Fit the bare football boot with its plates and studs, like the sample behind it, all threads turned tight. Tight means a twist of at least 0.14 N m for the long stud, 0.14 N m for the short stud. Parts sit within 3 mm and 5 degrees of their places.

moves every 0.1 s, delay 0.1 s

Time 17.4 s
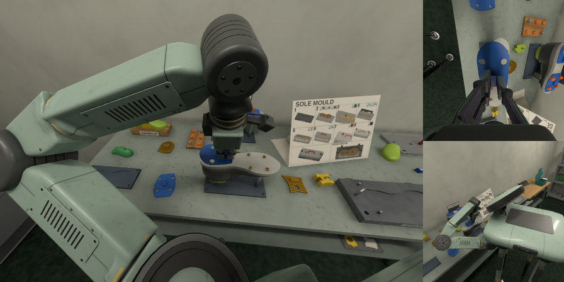C544 R516569315508595530511470595011e427545295 E486544

hold
hold
hold
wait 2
R494510504487501505500e500492495
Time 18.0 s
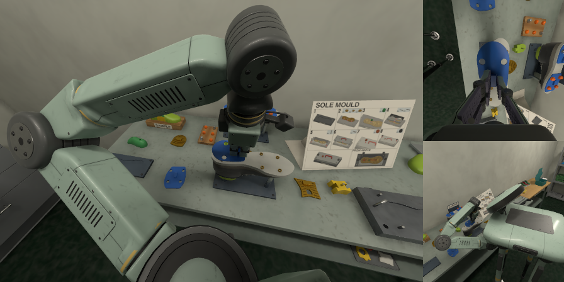C544 R519569315509595529515470594011e430545298 E488545

R488518508475501508500e503492499
R487519509477500507500
R491514506489501504500
R495507503496501502500
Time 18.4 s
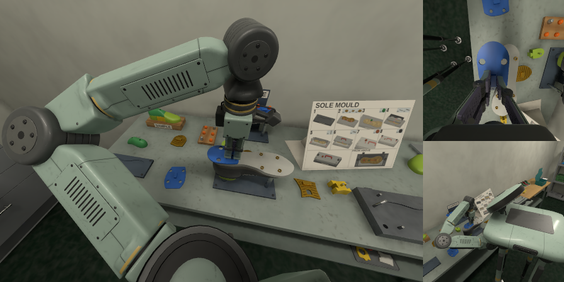C544 R515575317502600504517496598011e430544298 E488545

R498502501
R499501501
hold
R500500500
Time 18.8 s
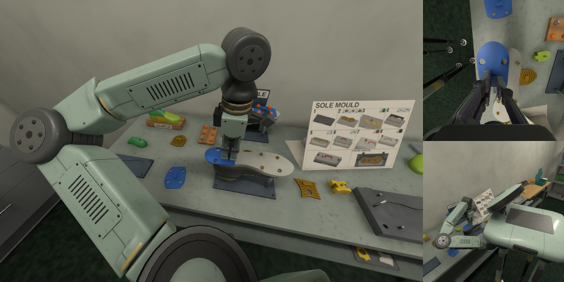C544 R514577318500600500518500598011e430546299 E488545

hold
R501501501
R505507509
R510513518
R512517523
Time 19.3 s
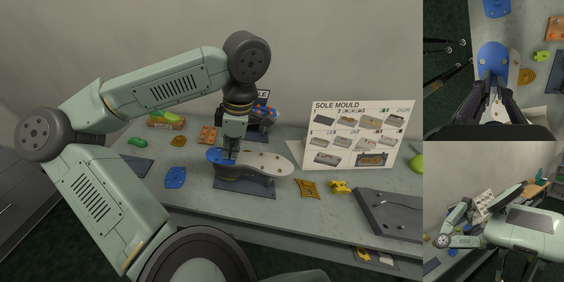C544 R515579321500600500518500598011e431546300 E488545

R512517521
R508515514
R504512507
R501508502
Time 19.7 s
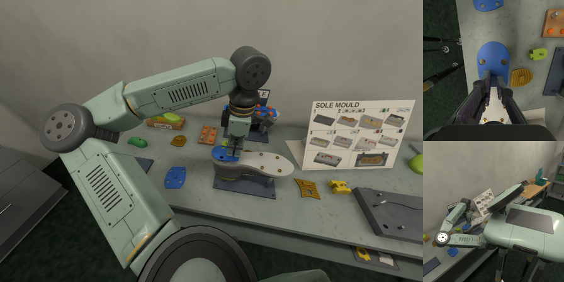C544 R519586328500600500518500598011e435549306 E488545

R500504501500500500500
hold
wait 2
R501501500
hold
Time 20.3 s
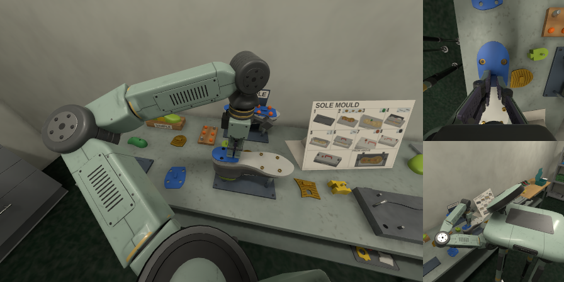C544 R519588329500600500518500598011e435549306 E488545

R500503500
R500503499
R500504499
R500504500
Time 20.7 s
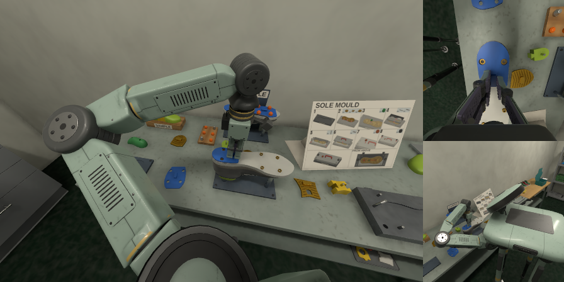C544 R519589328500600500518500598011e435550306 E488545

hold
hold
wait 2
R500501500500500500511
hold
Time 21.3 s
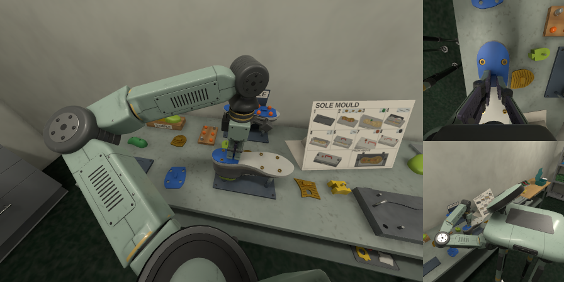C544 R519589328500600500518500598011e434550307 E488545

hold
hold
hold
hold
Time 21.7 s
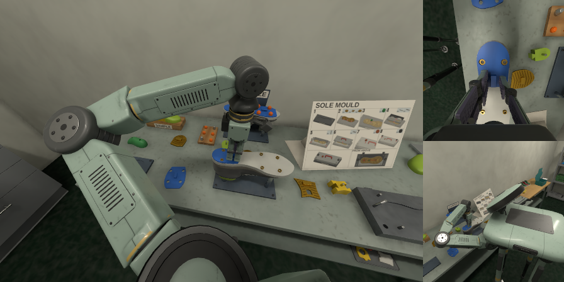C544 R519590328500600500518500598022e434550307 E488545

R498490501
R494473501
R481470503503505500508e490487481
R462483506508515500500e473496464
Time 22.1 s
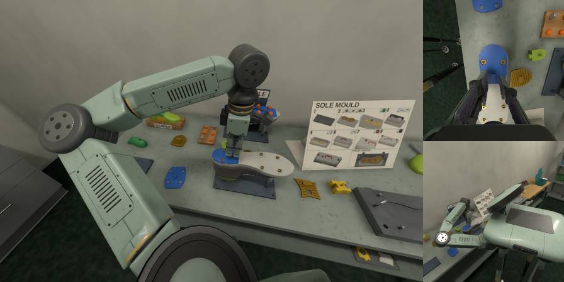C544 R516581329500600502521498598023e433546303 E488545

R450500508510523501500e463504451
R446512509509528503500e463509446
R449521508506530505500e471512451
R452528508502530507500e477516460
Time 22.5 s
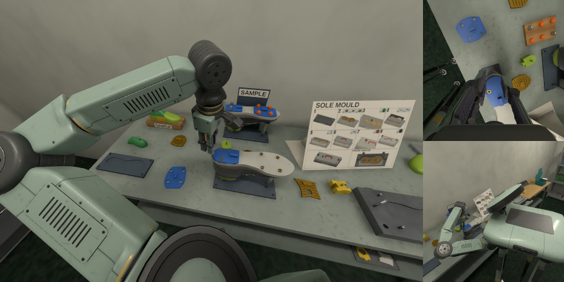C544 R494585332500599514556488582030e418550282 E488545

R456534507497531506500e483513466
R459539506492531504500e488511473
R461541505490531502500e490514480
R463543504491531501500e491525488
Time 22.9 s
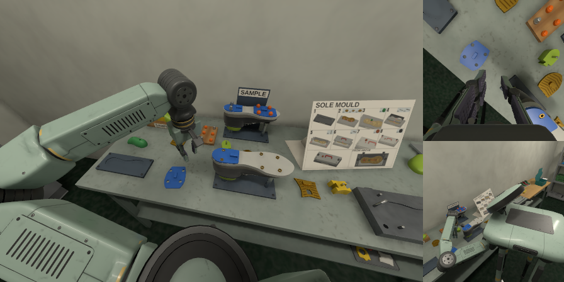C544 R478598335499600508583497555030e414555272 E488545

R465543504494531500500e491533489
R468541505497529500500
R474535504500525501500
R484528503500520501500
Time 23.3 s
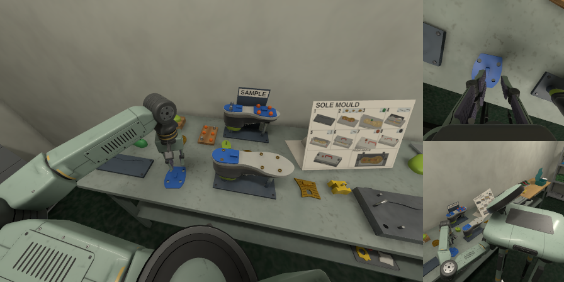C544 R463618336501600500599499511030e409570265 E488545

R493517502500512501500
R497509501500506501500
R499503500
hold
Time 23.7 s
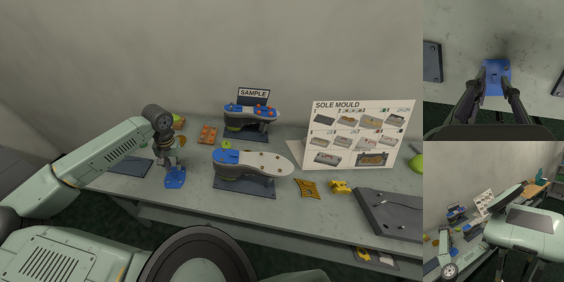C544 R461623337500600499600500499030e409573264 E488545

hold
R501508496501499500500
R502517491
R502518491
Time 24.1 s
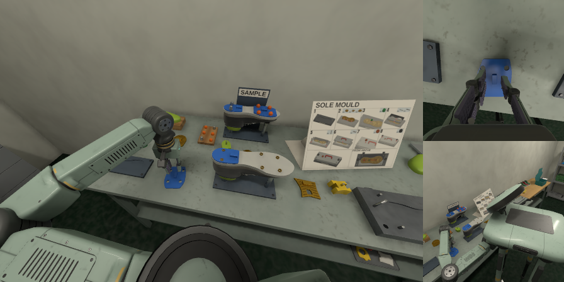C544 R461625336500600500600500500030e409574263 E488545

R501514494500499500500
R500508498
R500504499
R500502500
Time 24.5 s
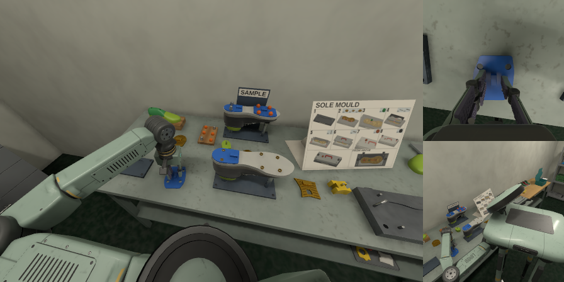C544 R461630334500600500600500501030e408577261 E488545

hold
hold
R500499500500500500470
hold
R500500500
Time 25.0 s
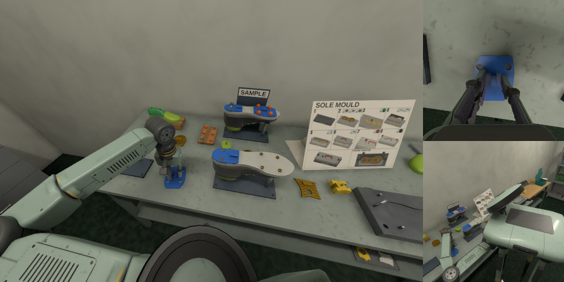C544 R461631334500600500600500501030e408577261 E488545

hold
hold
hold
hold
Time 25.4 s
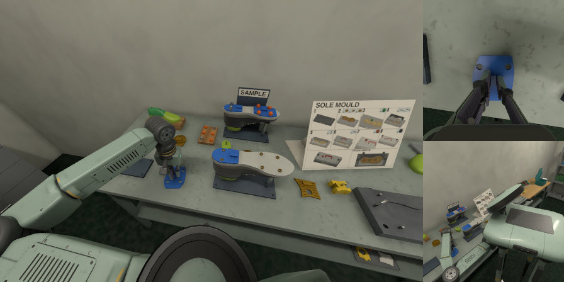C544 R461631334500600500600500501012e408577261 E488545

hold
hold
hold
R500481500
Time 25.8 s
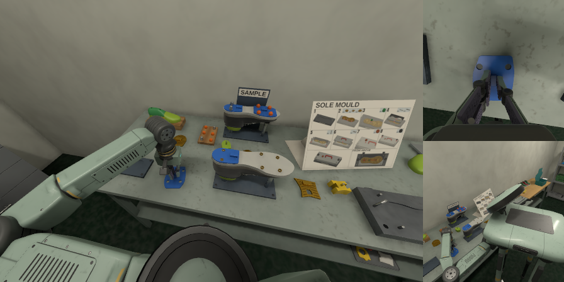C544 R461631334500600500600500501011e408577261 E488545

R500461500501499500500
R501447500505494501500
R503444500509489503500
R508444500512485503500
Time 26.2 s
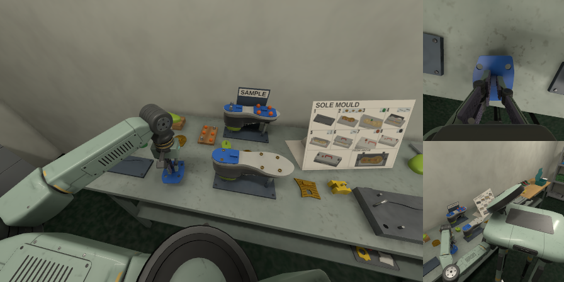C544 R461617334499600504600501505011e408570260 E488545

R515446499513482502500
R522448498513481500500
R529452497513482498500
R537458497510483495500
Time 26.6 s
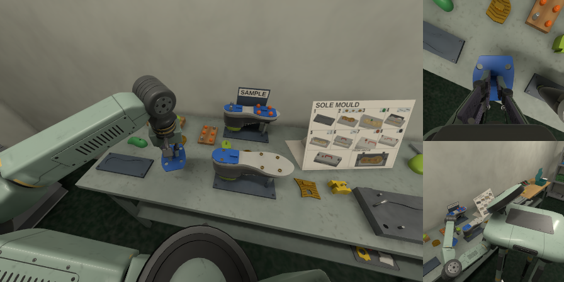C544 R467594333493598521596501529011e410556258 E488545

R544464495506483492500
R549471494503483490500
R551476494501483489500
R554481493497483489500e519481539
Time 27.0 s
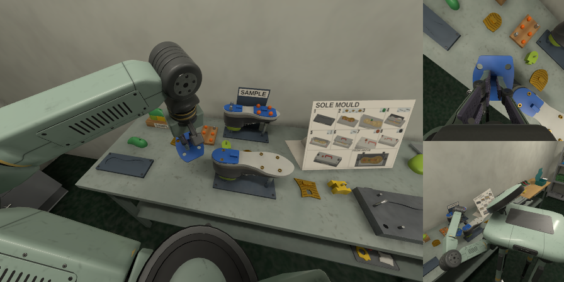C544 R488577331496595530583487554011e418538265 E488545

R555486493493483489500e521493554
R556492493490483491500e528493558
R557496492487482494500e535494562
R557501492487482497500e541494559
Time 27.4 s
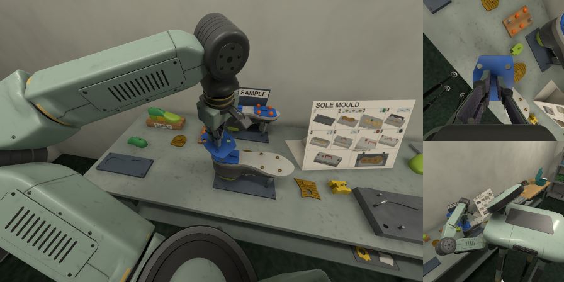C544 R511571328502598519564484575011e430535290 E488545

R556505492488482498500e545498555
R555509492490482500500e549505554
R554513492492482501500e550511551
R549521493495482501500e544508538
